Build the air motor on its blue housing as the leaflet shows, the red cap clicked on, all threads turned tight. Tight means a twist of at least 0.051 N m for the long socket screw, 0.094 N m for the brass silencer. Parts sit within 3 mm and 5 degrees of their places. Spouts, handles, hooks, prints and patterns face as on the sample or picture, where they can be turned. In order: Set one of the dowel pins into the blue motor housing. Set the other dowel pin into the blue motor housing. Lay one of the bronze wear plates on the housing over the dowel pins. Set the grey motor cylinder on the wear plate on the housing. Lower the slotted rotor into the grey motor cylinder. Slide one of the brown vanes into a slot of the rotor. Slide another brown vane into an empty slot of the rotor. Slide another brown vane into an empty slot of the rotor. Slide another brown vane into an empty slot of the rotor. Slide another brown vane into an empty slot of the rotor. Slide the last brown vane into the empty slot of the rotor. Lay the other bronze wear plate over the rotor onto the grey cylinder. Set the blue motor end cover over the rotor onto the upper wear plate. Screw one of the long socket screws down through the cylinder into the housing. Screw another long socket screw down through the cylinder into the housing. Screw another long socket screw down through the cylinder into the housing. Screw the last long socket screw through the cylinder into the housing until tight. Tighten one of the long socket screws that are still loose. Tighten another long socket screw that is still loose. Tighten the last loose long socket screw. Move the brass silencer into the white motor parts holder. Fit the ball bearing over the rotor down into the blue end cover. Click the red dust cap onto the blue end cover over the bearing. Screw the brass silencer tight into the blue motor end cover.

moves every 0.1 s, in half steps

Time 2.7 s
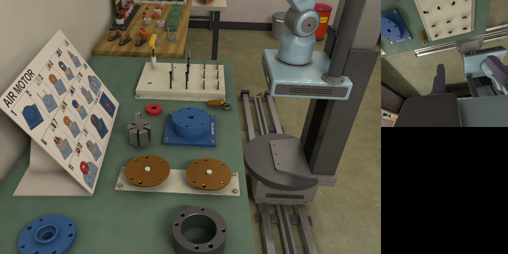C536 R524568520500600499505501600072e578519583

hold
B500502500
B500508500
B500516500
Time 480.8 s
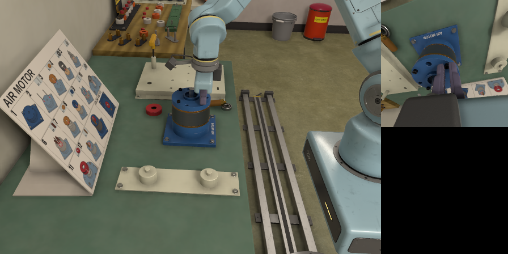C536 R511619443499600500487500401008e570513459

R503500497500576500500
R503500497500596500500
R501500496500602500500
R501500496500604500500
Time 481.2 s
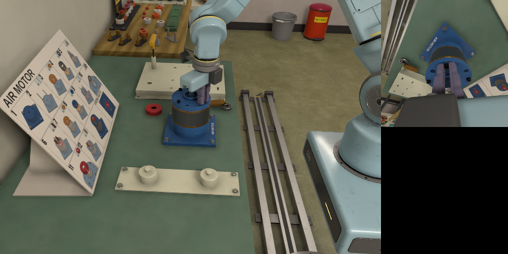C536 R511619443500600500428500431008e568510453

R501500496500606500500e489486472
R500500494500608500500
R500500494500612500500
R500500494500612500500
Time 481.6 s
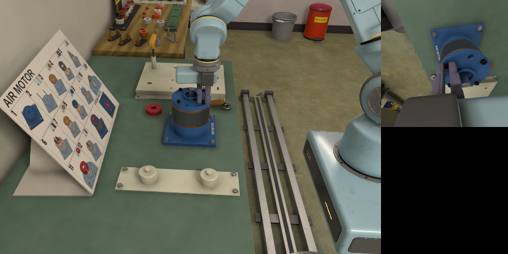C536 R512619442500600500400500507008e565507446

R497500495500614500500
R497500495500614500500
R495500496500618500500
R495500496500616500500
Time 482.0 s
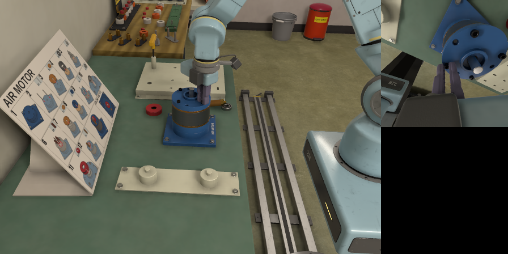C536 R511619441499600499442500581008e562504438

R494500498500616500500
R494500498500616500500
R496500499500616500500
R494500500500616500500
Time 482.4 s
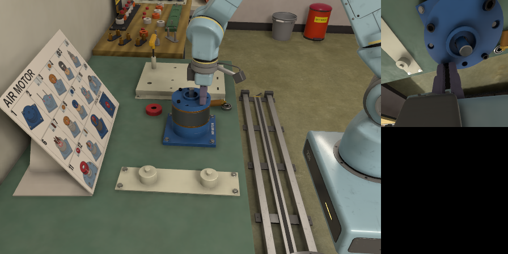C536 R510619441499600500526501597008e558503429

R496500502498618499500
R496500502498616499500
R496500502500614500500e484502470
R497500503500614500500
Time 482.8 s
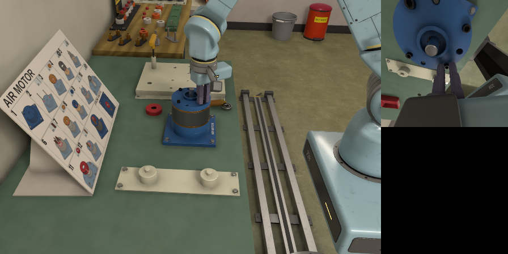C536 R509619442499600500591501541008e554503422

R499500502498616499500
R500500503498614499500
R500500503500616500500
R502500501500616500500
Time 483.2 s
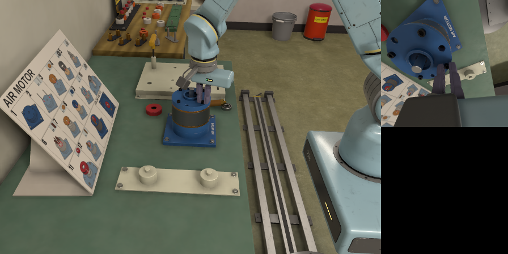C536 R509619443500600500589500455008e550504414

R502500501500616500500
R503500500500616500500
R503500500499614502500e485510466
R503500500499614502500
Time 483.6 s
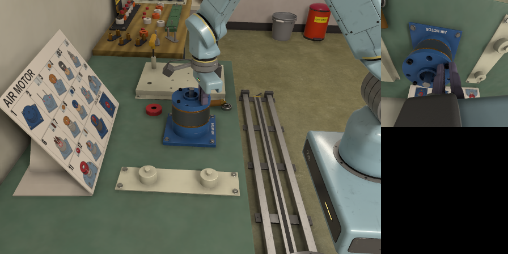C536 R510620443500600500522500402008e546506405

R503500497500616500500
R503500497500614500500
R503500497500602500500e480516462
R501500496500578500500
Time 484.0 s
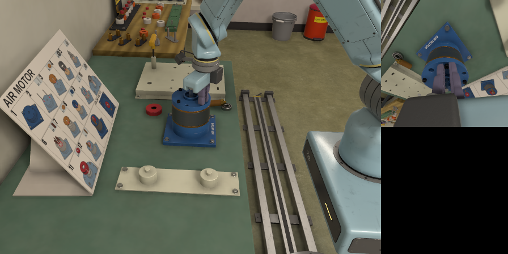C536 R511620443500600500442500419008e541510396

R500500497500550500510
R500500497500522500506
hold
hold
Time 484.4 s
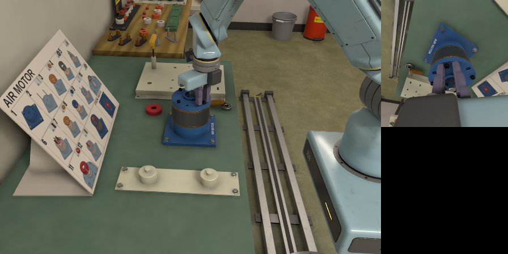C536 R511620443500600500424500435014e540511393

hold
hold
R499500502500472500500
R500500503500444500500
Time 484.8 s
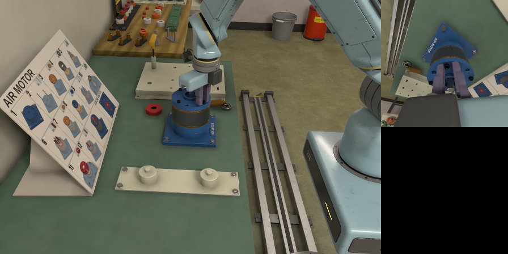C536 R511620443500600500433500426014e540511393

R499500504499416502500
R496502505500394500500
R495500503500384500500
R492500501498386499500
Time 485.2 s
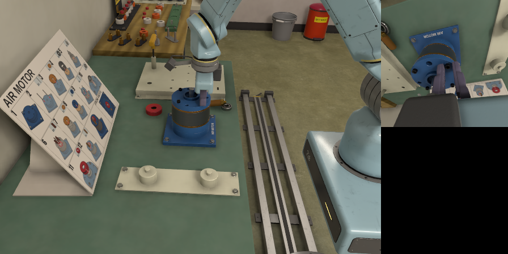C536 R510620444499600500506500400014e545507402

R493500499500386500500
R494500498500384500500e523488547
R497500495500386500500
R495500496500386500500
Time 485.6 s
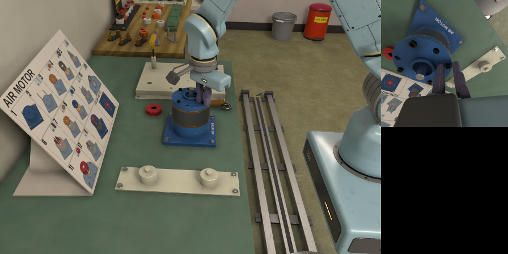C536 R509620443499600500581501442014e549504412

R495500493500384500500
R498500493500384500500
R501500493500386500500
R501500493501388498500
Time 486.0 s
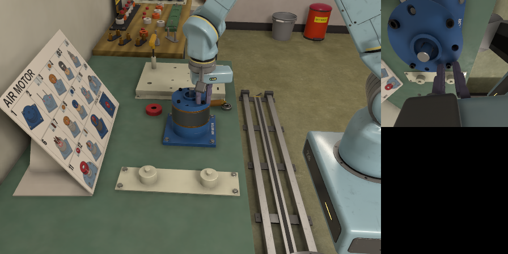C536 R509620442499600500596501527014e553503420

R502500494501386498500
R505500494500386500500
R507500495500386500500
R505500497500386500500
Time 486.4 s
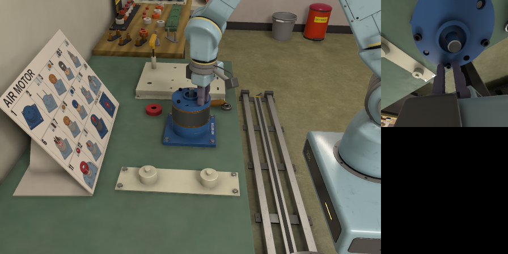C536 R510620440499600500540500592014e557503426

R507500498500384500500
R508500499500386500500
R507500501500384500500e522506542
R506500502500384500500
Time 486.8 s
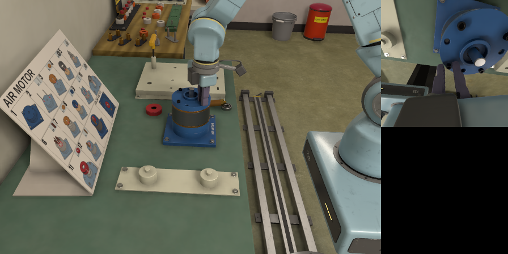C536 R511619441499600500455500589014e561504435

R506500505500386500500
R506500505500386500500
R505500507500384500500
R502500507500384500500
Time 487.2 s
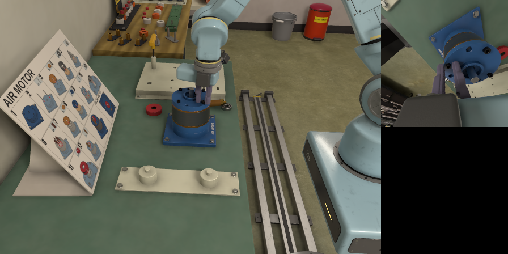C536 R512619442499600500402499522014e565505443

R499500507500388500500
R499500507500388500500
R499500507498392499500
R496502505498396499500
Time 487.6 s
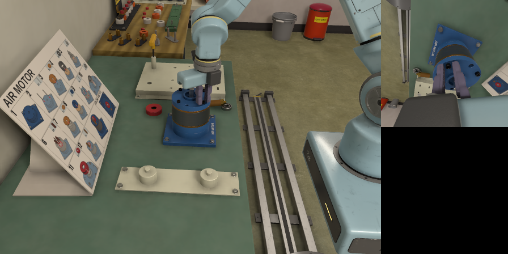C536 R512619443500600500419500441014e568509451

R495502503500394500500e515530553
R495502503500396500500e524552582
R495500503500406500500e524556579
R494500500500426500500
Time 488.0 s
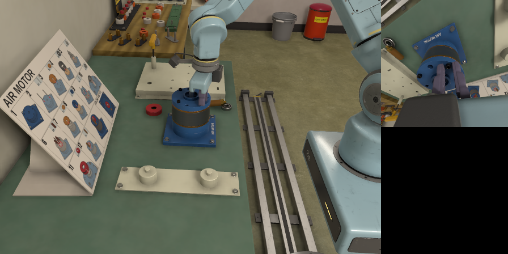C536 R511619444499600500479500402014e572518466

R497500495500452500485
R498500496500478500500
hold
hold
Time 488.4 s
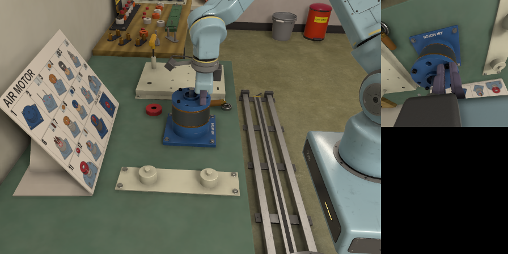C536 R511619443499600500495500400009e572520467

hold
hold
hold
hold
R501500498498526499500
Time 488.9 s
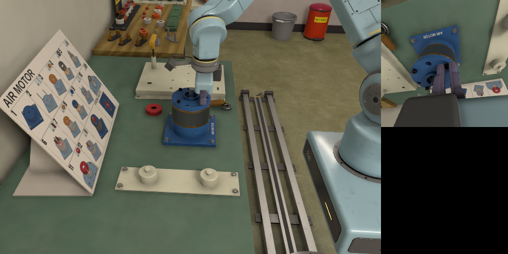C536 R511619443499600500493500400008e572520467

R501500498498554499500
R503500497500578500500e487464454
R503500497500594500500e476444424
R503500497500604500500
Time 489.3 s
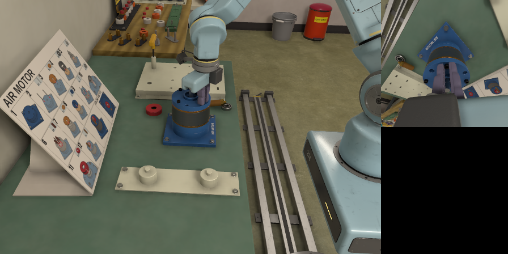C536 R511619443500600499435499424008e569513458

R501500496502604501500
R501500496502606501500
R501500496500610500500
R500500494500612500500
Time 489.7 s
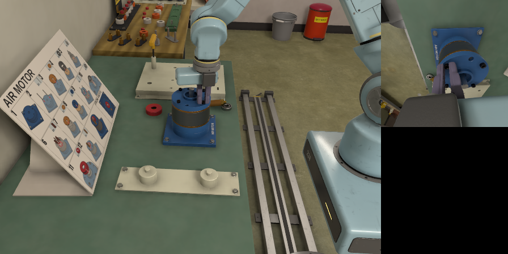C536 R512619442499600499400499496008e567508449

R500500494500614500500
R498500493500616500500
R497500495500618500500
R497500495500616500500
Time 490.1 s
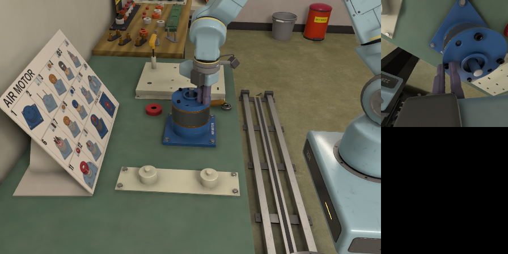C536 R511620442499600499434500575008e563505440

R495500496500616500500
R495500496498614499500
R496500499498614499500
R496500499501616498500
